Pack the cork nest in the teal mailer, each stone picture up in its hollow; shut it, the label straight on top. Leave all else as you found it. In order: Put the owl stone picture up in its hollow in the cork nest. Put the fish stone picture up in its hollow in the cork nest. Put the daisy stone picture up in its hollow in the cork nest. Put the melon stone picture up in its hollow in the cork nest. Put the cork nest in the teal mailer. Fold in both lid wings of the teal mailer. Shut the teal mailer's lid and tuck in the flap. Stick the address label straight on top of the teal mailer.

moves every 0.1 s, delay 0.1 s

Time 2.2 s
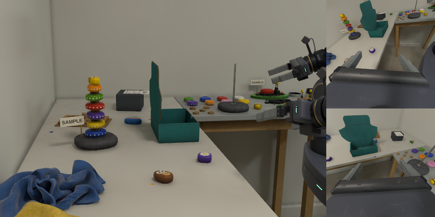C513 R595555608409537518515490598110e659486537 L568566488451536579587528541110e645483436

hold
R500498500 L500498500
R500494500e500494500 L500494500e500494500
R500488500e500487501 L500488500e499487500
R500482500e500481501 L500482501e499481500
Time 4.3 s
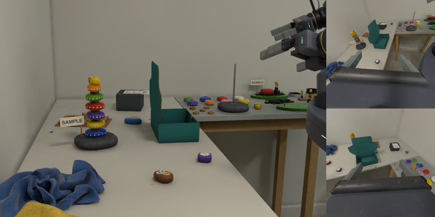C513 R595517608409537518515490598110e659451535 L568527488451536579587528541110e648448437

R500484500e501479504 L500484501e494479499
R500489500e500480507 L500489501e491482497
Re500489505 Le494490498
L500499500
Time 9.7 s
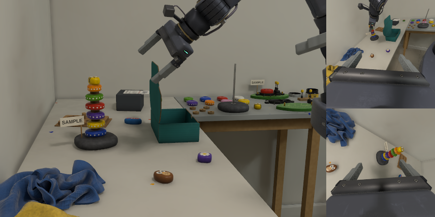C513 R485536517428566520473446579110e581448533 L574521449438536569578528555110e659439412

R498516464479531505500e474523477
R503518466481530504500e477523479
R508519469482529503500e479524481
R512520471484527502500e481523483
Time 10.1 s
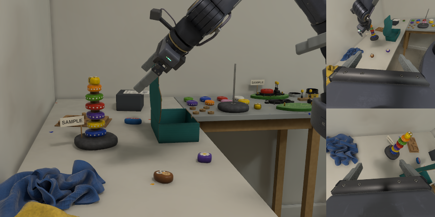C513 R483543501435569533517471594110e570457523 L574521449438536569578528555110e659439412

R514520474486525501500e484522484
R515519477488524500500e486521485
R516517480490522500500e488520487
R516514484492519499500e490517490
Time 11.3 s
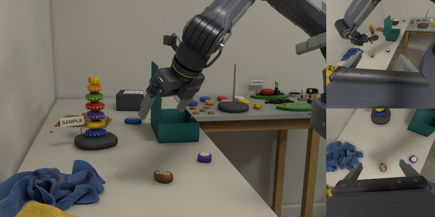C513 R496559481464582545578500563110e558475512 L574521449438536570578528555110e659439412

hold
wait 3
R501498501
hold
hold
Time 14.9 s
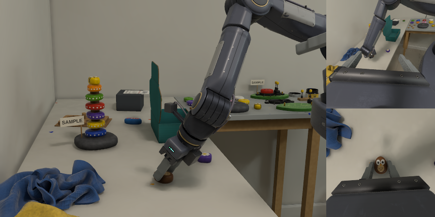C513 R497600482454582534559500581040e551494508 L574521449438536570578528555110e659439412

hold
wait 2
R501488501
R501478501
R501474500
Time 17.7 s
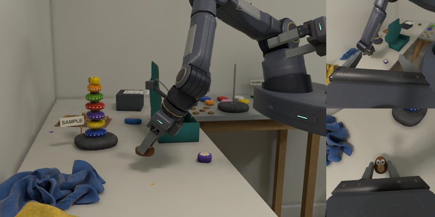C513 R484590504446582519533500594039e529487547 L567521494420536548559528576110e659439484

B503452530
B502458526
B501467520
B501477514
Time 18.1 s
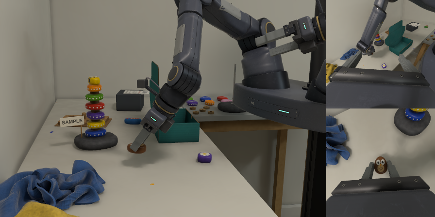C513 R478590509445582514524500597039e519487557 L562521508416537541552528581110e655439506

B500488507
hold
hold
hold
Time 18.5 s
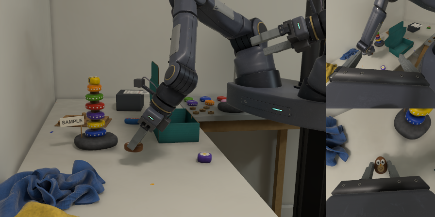C513 R476590511444582512521500598039e516487560 L560521512415537538549528582110e653439512

hold
hold
R488490502
R474481504
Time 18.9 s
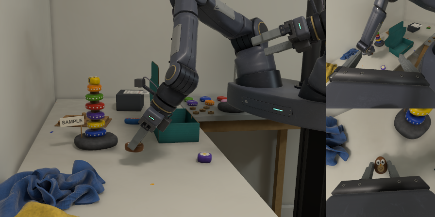C513 R477590511444582512521500598039e516487559 L560521511415536538549528582110e653439512

R463474505500499500500
R458472506
R456469506
R456469508499499501500
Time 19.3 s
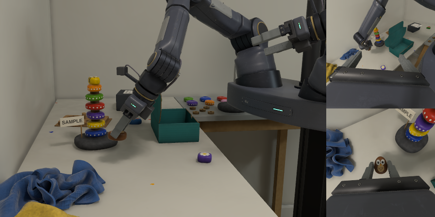C513 R462580512444582512520500598039e512485566 L560521511415536538549528582110e653439512

R457470511
R457469514500498500500
R457469517
R459471519
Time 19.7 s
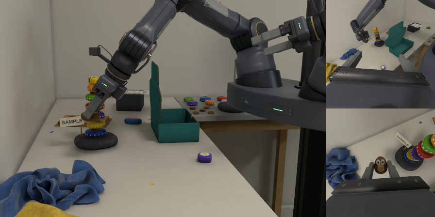C513 R444567517444582511519500598039e508484573 L560521511415536538549528582110e653439512

R460472524500498501500
R464475529
R466476535499498501500
R469480539
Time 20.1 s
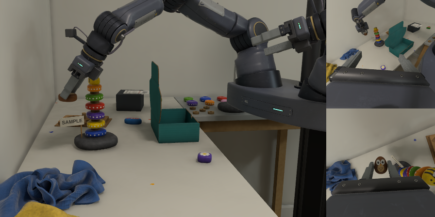C513 R427556526444582510516500599039e504484581 L560521511415536538549528582110e653439512

R474485544500498500500
R479490547
R483495551500498500500
R487500551500498500500
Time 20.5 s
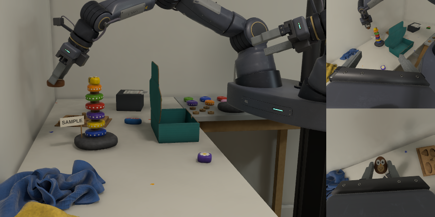C513 R415550545443582508514500599039e501481594 L560521511415536538549528582110e653439512

R491504553
R494508552500499500500
R496512552500498500500
R498515551
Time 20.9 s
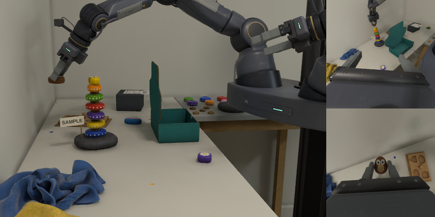C513 R410552567443582507512500599039e501477609 L560521511415536538549528582110e653439512

R499517551500499500500
R500519549500499500500
R500522550500499500500
R500522547500498500500
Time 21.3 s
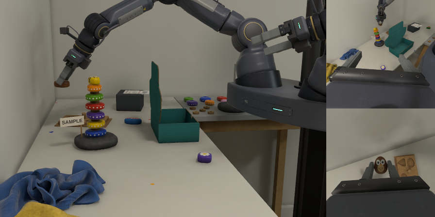C513 R409559588443582505510500600039e503477622 L560521511415536538549528582110e653439512

R501524547
R501526548500499501500
R501527545500499501500
R500528545
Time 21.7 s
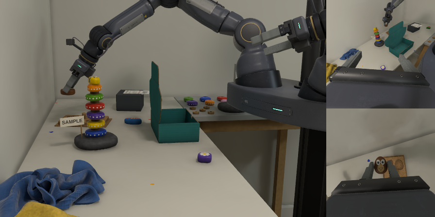C513 R409570608443582504508500600039e503480633 L560521512415536538549528582110e653439512

R500529541500499500500
R501529536
R501527523
R501522510
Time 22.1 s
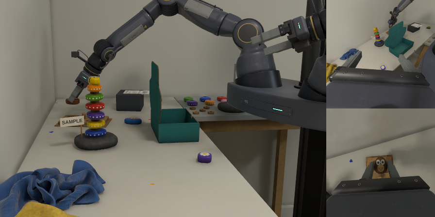C513 R409583626443582503506500600039e503488642 L560521512415537538549528582110e653439512

R501513503
R501504500
R501499500
hold
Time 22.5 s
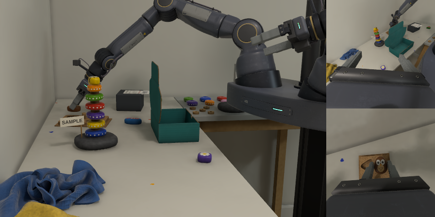C513 R409590629443582503506500600039e501492643 L560521512415537538549528582110e653439512

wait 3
R501498499
R502497498
hold
hold
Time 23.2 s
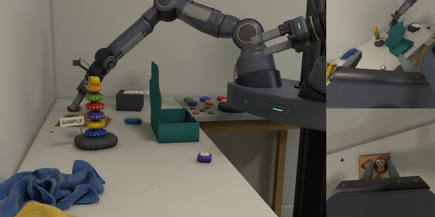C513 R409590629443582503506500600039e501492643 L560521512415537538549528582110e653439512

R501499500
hold
R501504500
R500512499
R500517499
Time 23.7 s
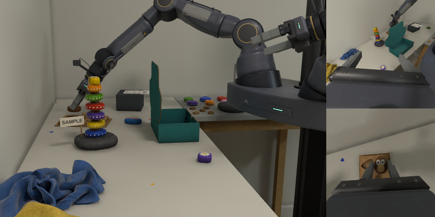C513 R409591628443582503506500600039e501492643 L560521512415537538549528582110e653439512

R501517499
R501512500500500500510
R501504500500500500508
hold
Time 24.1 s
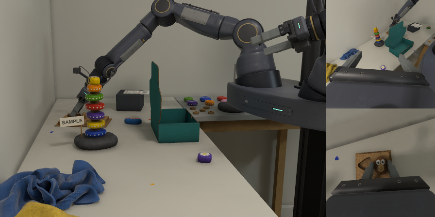C513 R409598628443582503506500600039e499497641 L560521512415537538549528582110e653439512

R502499500
hold
hold
hold
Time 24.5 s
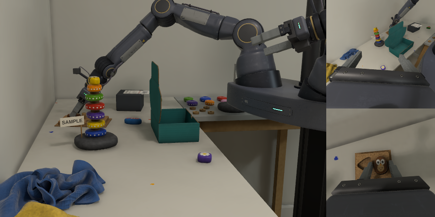C513 R409598628443582503506500600047e499497641 L560521512415537538549528582110e653439512

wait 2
R501485500
R504472500500500499516
R519469497500501495500
R537477493499501489500
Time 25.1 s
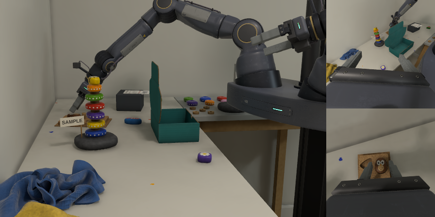C513 R410591628444583503506500600047e501494642 L560521512415537538549528582110e653439512

R550485492499502484500
R556494492499502481500
R559498491498502481500
R559498491498503481500
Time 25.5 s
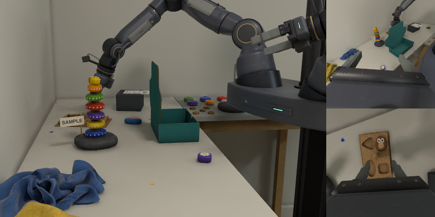C513 R431586625464593503509500600063e507482646 L560521512415536538549528582110e653439512

R561498491498503480500
R559498491498502480500
R557499492498502480500
R552500492498502482500
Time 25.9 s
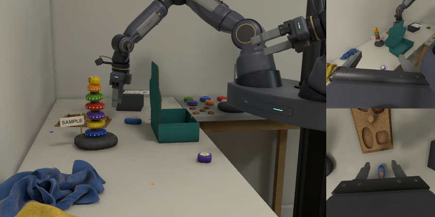C513 R456585621491600501513500599063e512476649 L560521511415537538549528582110e653439512

R537510495498502487500
R519518498
R507515499
R502506499500500499500
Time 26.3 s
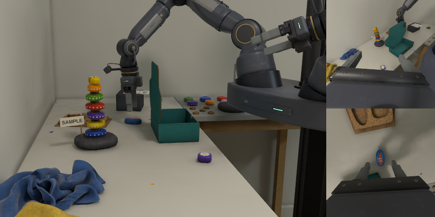C513 R468590619506600499515500599063e513477650 L560521512415537538549528582110e653439512

hold
R501500500
hold
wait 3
R500509500500500500490
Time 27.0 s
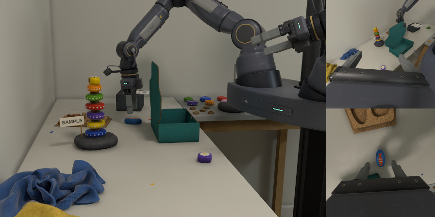C513 R468591619507600499515500599063e512478650 L560521512415537538549528582110e653439512

R500519501
R500523501
R500519500
R501511500
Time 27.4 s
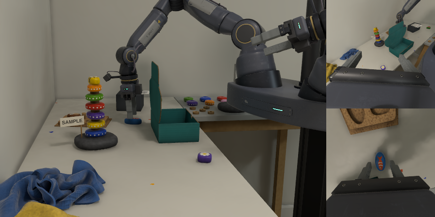C513 R468597619507600499515500599053e509483650 L560521512415537538549528582110e653439512

R500503500
R501500500
hold
R502499500500500501460
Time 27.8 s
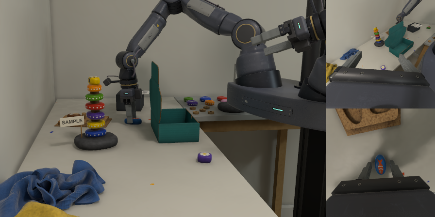C513 R468601619507600499515500599053e508485650 L560521512415537538549528582110e653439512

R501499500500500501460
R501499500500500500460
hold
hold
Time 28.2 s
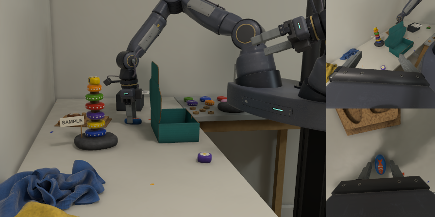C513 R468601619507600499515500599053e508485650 L560521512415537538549528582110e653439512

hold
hold
hold
R501499500500500500460
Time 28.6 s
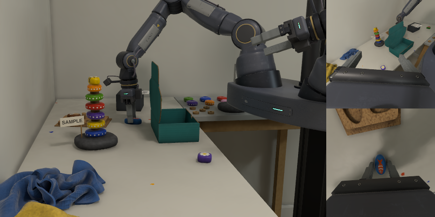C513 R468601619507600499515500599033e508485650 L560521512415537538549528582110e653439512

hold
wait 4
R501486500
R499473500
R488470498500499500500
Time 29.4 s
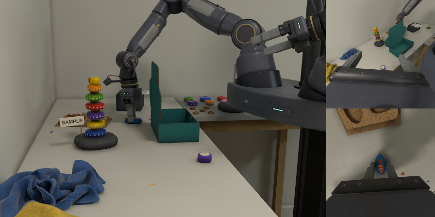C513 R468599619507600499515500599033e509484650 L560521512415537538549528582110e653439512

R476474496
R463481494500498500500
R456487493500497500500
R452490492500496501500
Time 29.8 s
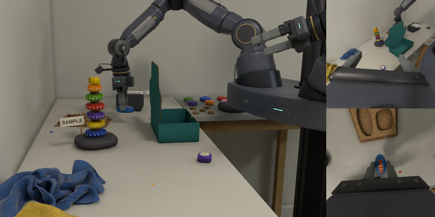C513 R458588618507600499513500599033e508482648 L560521512415536538549528582110e653439512

R453492492500496501500
R455495493500496501500
R460499494500497501500
R476508497
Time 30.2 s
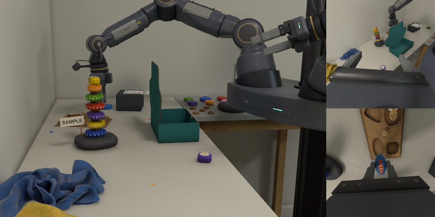C513 R438585615507600499507500600033e500493640 L560521512415537538549528582110e653439512

R492515499
R500512501
R501505501
hold
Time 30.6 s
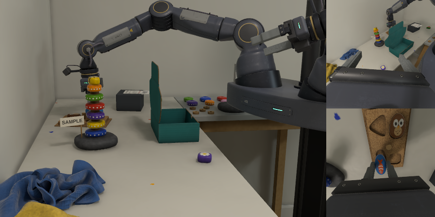C513 R431590614507600499506500600033e496501636 L560521512415537538549528582110e653439512

hold
hold
R501508500500499500500
R501517500
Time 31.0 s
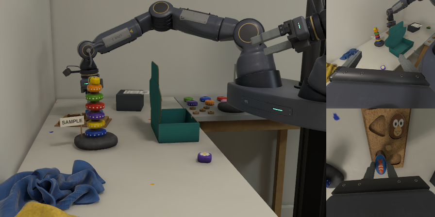C513 R431591614507600499506500600033e496501636 L560521512415537538549528582110e653439512

R501519501
R501514501500500500510
R501508500500500500508
R501502500
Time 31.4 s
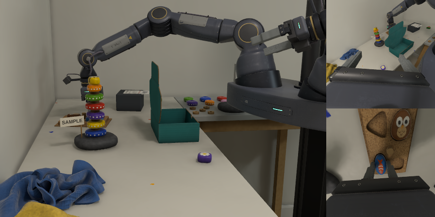C513 R431599614507600499505500600033e495506636 L560521512415537538549528582110e653439512

hold
hold
hold
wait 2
R501486499
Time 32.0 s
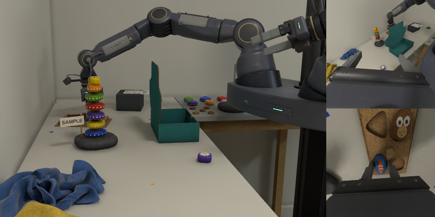C513 R431599614507600499505500600041e495507635 L560521512415537538549528582110e653439512

R502473498500499501530
R510464491500496502500
R520464483500493502500
R528467474500490503500
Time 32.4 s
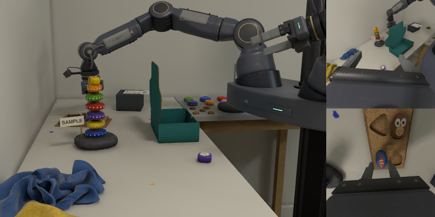C513 R433590613506600500503500600041e497499637 L560521512415537538549528582110e653439512

R533472469500489504500e515460500
R534474466499488504500e515463497
R533474464499487504500
R532474462499486504500
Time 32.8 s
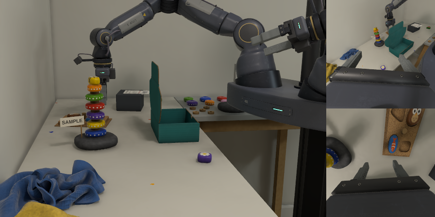C513 R445578600500600500487500599071e504482638 L560521512415536538549528582110e653439512

R530474462499486504500
R529474460498485505500
R528476460498485505500
R527478458497484505500
